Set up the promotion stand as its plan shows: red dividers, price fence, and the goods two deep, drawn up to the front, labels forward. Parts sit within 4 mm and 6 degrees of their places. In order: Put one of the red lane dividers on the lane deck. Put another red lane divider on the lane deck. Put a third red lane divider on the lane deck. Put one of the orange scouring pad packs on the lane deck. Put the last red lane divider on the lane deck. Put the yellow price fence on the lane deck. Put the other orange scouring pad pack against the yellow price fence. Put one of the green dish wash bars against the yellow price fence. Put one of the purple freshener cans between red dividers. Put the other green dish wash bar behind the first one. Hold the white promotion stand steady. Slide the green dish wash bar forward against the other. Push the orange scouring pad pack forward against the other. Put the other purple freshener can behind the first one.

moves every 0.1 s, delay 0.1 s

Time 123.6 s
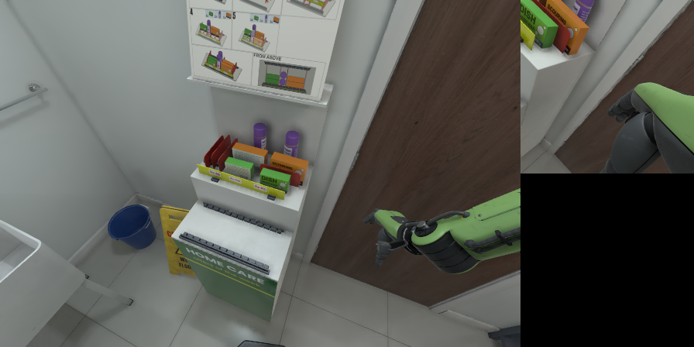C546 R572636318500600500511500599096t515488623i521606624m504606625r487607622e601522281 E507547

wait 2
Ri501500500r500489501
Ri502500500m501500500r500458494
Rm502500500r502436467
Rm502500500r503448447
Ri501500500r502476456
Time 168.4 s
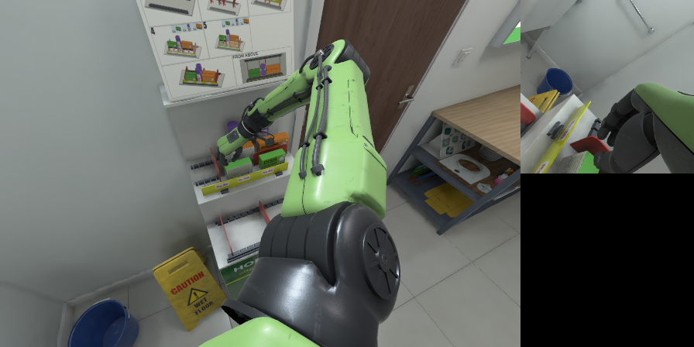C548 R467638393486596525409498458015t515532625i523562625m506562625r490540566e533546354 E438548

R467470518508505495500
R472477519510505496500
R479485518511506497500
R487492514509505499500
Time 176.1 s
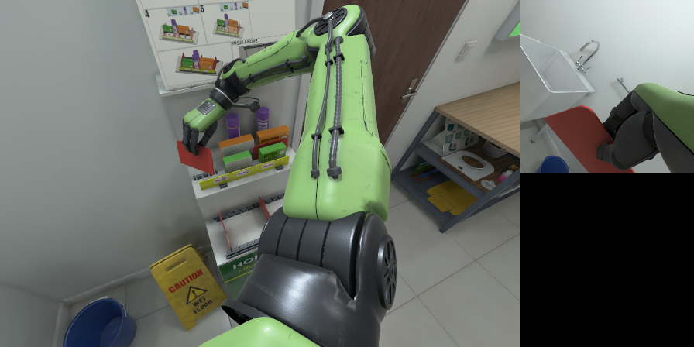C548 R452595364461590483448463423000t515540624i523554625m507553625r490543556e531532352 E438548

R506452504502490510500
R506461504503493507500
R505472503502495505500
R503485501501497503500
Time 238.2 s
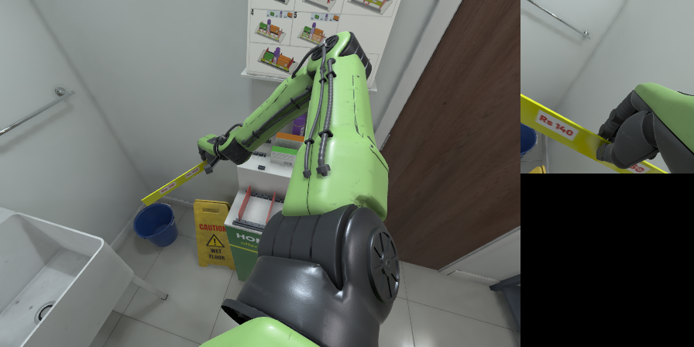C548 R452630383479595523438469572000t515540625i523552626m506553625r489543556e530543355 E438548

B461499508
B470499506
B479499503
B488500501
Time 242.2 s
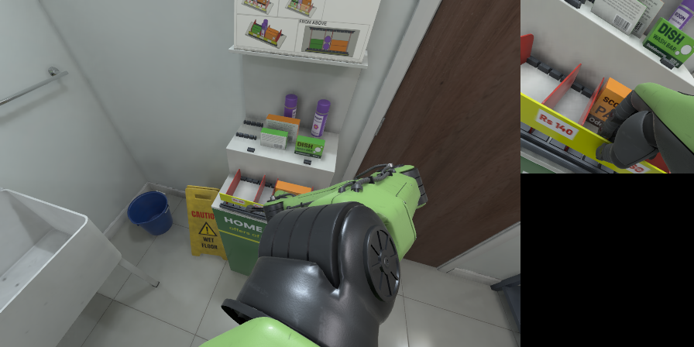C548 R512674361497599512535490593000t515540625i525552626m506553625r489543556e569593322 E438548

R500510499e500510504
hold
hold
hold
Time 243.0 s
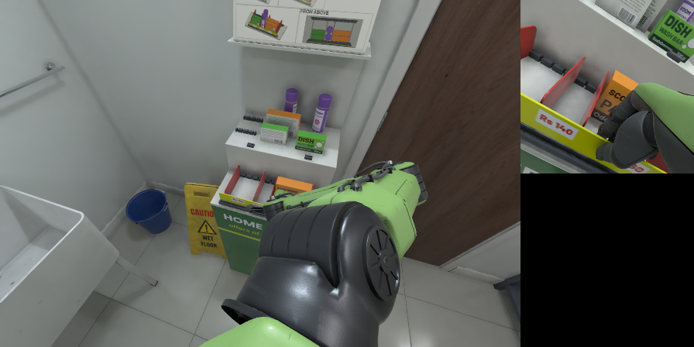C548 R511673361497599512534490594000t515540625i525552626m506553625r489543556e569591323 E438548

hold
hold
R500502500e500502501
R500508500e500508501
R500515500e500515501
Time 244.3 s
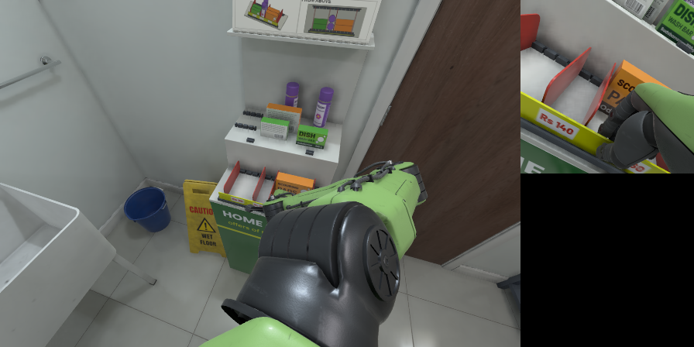C548 R511673361497599512534490594000t515541624i525553626m506554626r489543556e569591323 E438548

Rt500502500i500499500m500499500
Rt500499500i500501500m500501500
R500500500500499499500t500498500i500503500m500503500
Rt500497499i500506500m500504499
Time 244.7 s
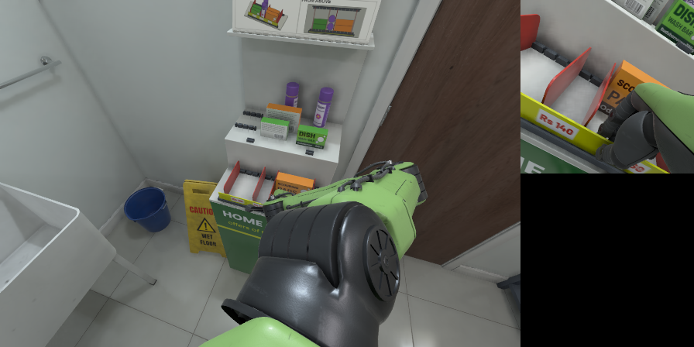C548 R511673361497599512533489594002t515538625i525555626m506555626r489543556e569591323 E438548

R500500500500500500500t500494499i501508499m500506499r500499502
Rt500491500i499509499m500508500r500499505
Rt500493500i499506499m500506500
Ri499503500r500499505
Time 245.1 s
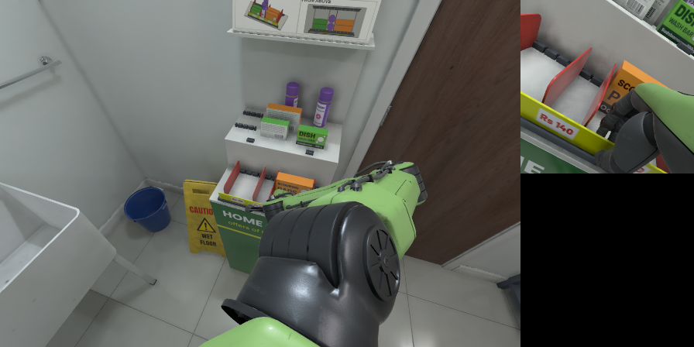C548 R511673361497599512533489594016t515532624i524563625m506562625r489542559e569591323 E438548

Rt500499500r501499505
hold
Ri500499500r500499503
Rr500499502
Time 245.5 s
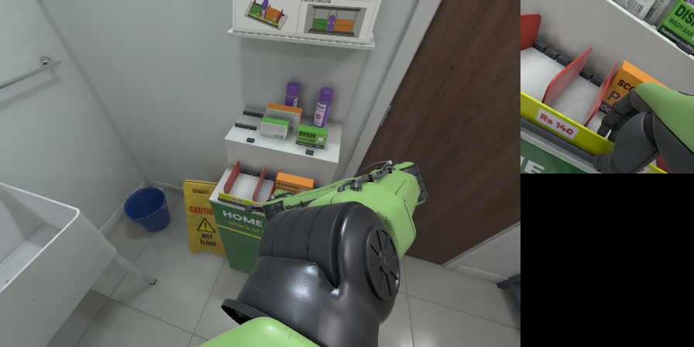C548 R511673361497599512533489594020t515529624i524564625m506564625r490540566e569591323 E438548

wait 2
R500498500
R500492500e500493500
R500484500e500486499
R500478500e500479500
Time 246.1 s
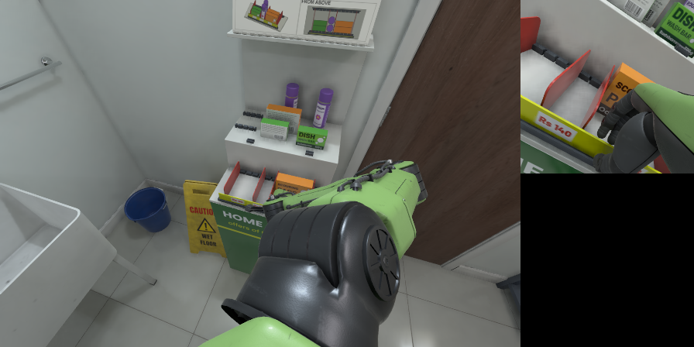C548 R511672361497599512533489594020t515529624i524564625m506564625r490540566e569591323 E438548

R500476500e500477501
R500478500e500478500
R500484500e500484500
R500492500
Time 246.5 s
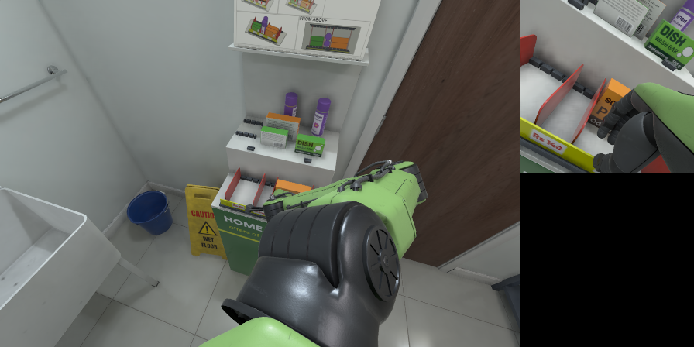C548 R512672361497599512533489594020t515529624i524564625m506564625r490540566e569592324 E438548

hold
hold
hold
hold
R495495508502499498500t500492500i500508500m500508500
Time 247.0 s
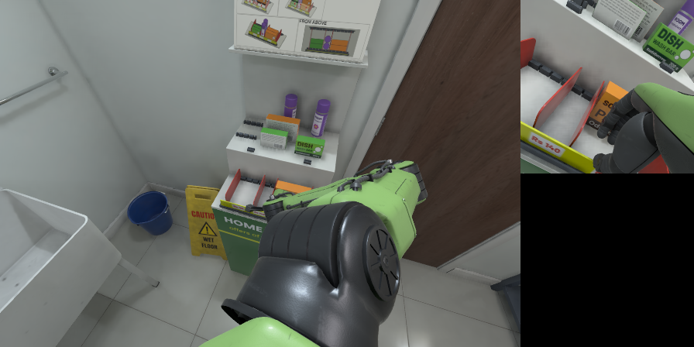C548 R511672361497599512533489594020t515529624i524564625m506564625r490540566e569591324 E438548

R490490517504498496500t500484500i500517500m500516500
R486485526505497494500t500483500i500517500m500517500
R484479532506497492500
R482473538507497490500
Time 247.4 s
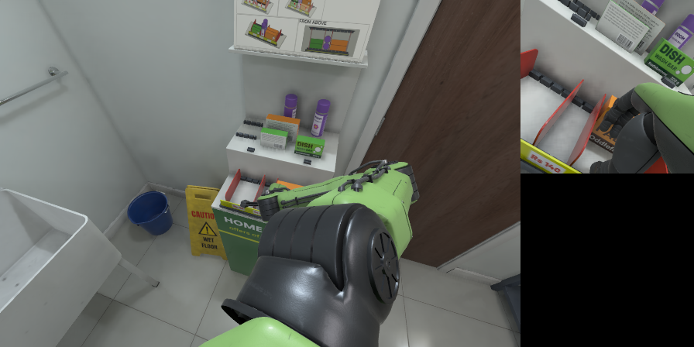C548 R507667369503598518529482594050t515514624i524580625m506580625r490540566e564594327 E438548

R482467541507498489500
R483462542506499488500
R485459542505500488500
R488455541504501488500
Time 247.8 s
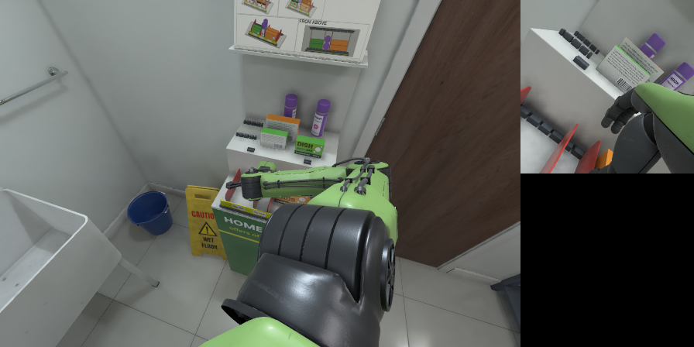C548 R500653387520594527522469592056t515511624i524582625m506582625r490540566e554598333 E438548

R491453538503502488500
R494450536501503488500
R497448533499504489500
R500446530496504490500
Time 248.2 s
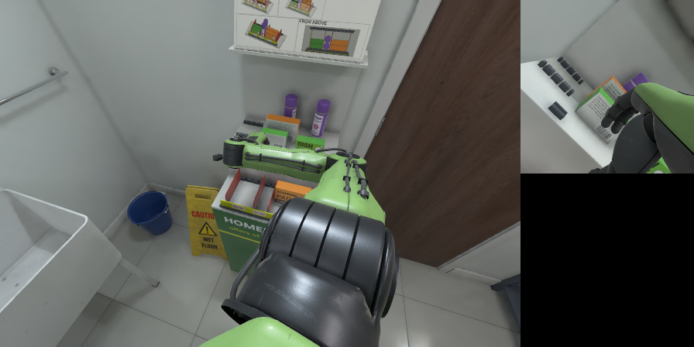C548 R497632404537589528520463591056t515511624i524582625m506582625r490540566e542596340 E438548

R504445527493505490500
R507447522491505492500
R508451517490503494500
R509461511490502496500
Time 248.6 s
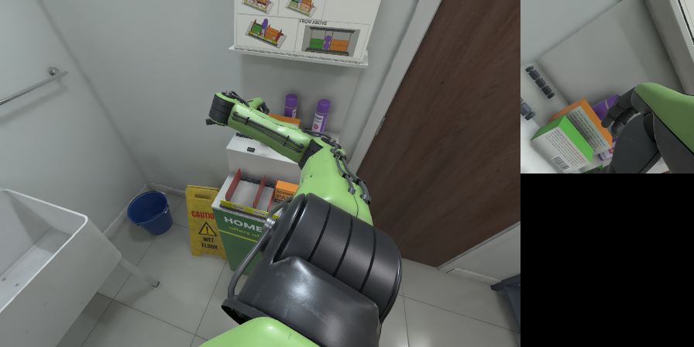C548 R499609414549586514523472593056t515511624i524582625m506582625r490540566e530590347 E438548

R508471506492501498500
R505484503495500499500
hold
hold
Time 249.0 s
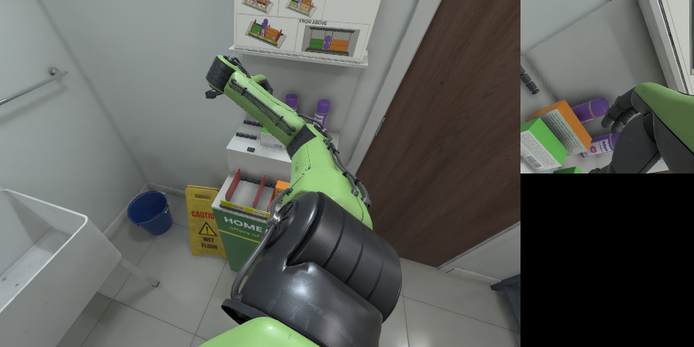C548 R501598417552585504523481595056t515511624i524582625m506582625r490540566e526587349 E438548

R500500499501500500500
hold
R500501499
R500505500e500505500
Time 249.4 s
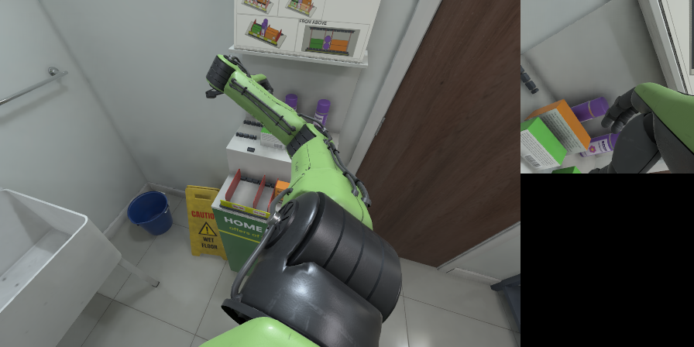C548 R501598417552585505523481595056t515511624i524582625m506582625r490540566e526587349 E438548

R500512500e500512500
R500520500e500519500
R500525500e500523499
R500527500e500524499
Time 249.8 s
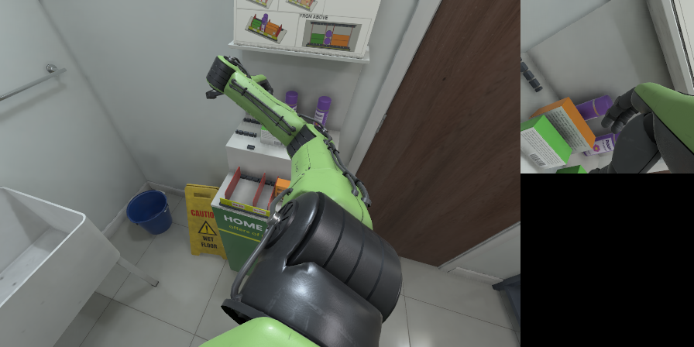C548 R501599417552585505523481595056t515511624i524582625m506582625r490540566e527589349 E438548

R500524499e500523499
R500521499e500522500
R500516499e499520501
R500509500e499513501
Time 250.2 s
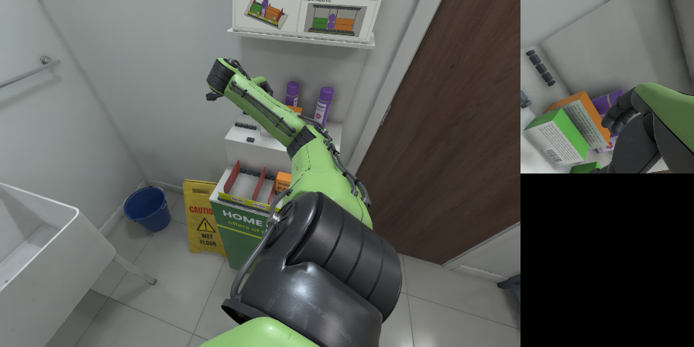C548 R501600417552585505523480595056t515511624i524582625m506582625r490540566e527588349 E438548

hold
hold
hold
hold
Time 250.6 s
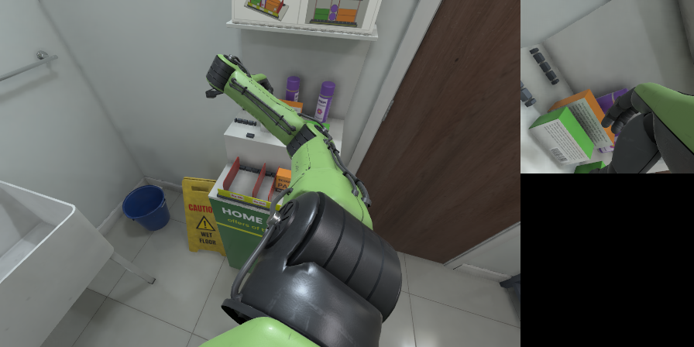C548 R501598417552585505523480595056t515511624i524582625m506582625r490540566e526587349 E438548

R500499502
R504492513500501503500
R509484526499503507500
R514481536498504510500
